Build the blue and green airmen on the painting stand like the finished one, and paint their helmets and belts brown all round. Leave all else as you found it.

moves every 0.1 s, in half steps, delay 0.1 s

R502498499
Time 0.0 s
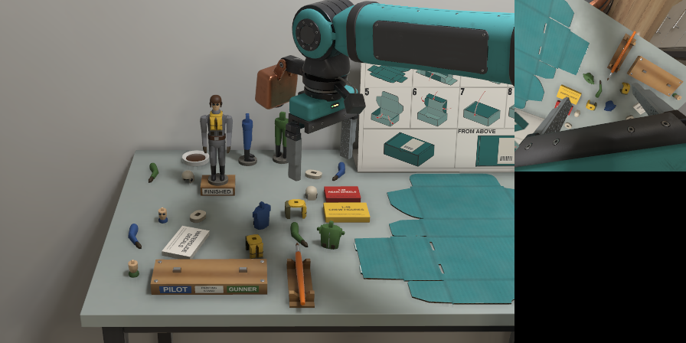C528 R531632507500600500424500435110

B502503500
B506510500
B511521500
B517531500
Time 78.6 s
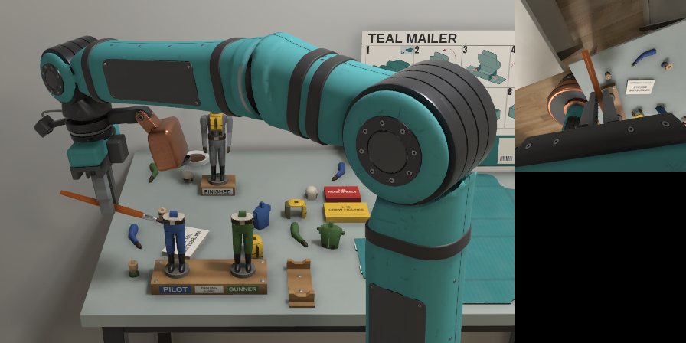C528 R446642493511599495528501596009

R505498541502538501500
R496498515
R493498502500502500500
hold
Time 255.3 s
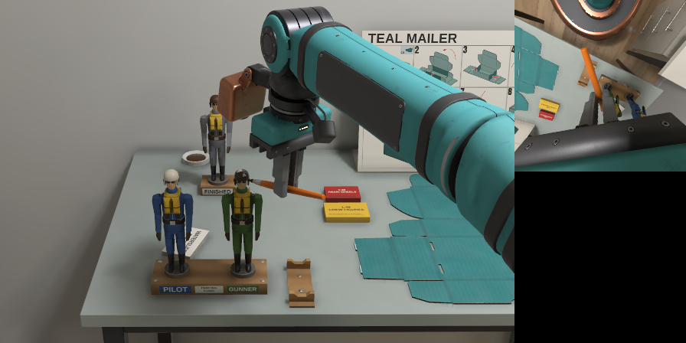C528 R515625473494600507422500437010

R502498494500494500500
R518498509500470500500
R538498527500442500500
R545500547499424502500
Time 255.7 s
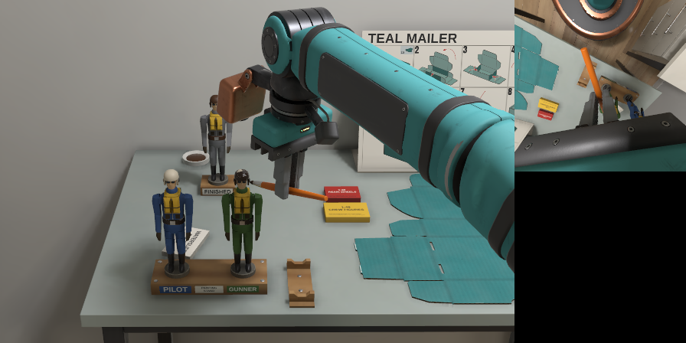C528 R516625473494600506430500429010

R539500562500422500500
R526500573500420500500
R511498580501420498500
R496500578502420501500
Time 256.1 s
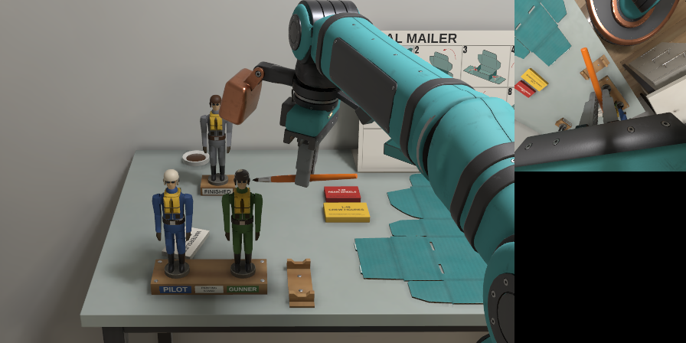C528 R523625485491600502474500403010

R480498573502420501500
R468498564500420500500
R463498554500420500500
R463500544500420500500
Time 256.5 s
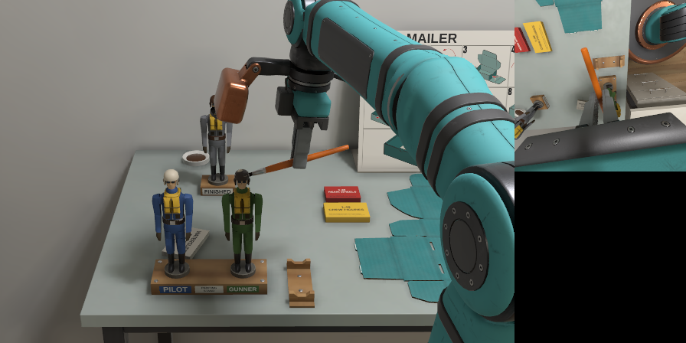C528 R518625498491600498526500403010

R468498535500424500500
R482498520500450500500
R494496507500476500500
hold
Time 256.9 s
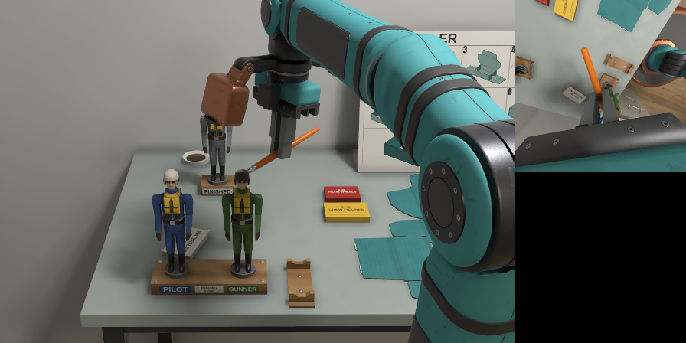C528 R513625505493600494562500422010

R504498495
hold
hold
R507498496
R514498495
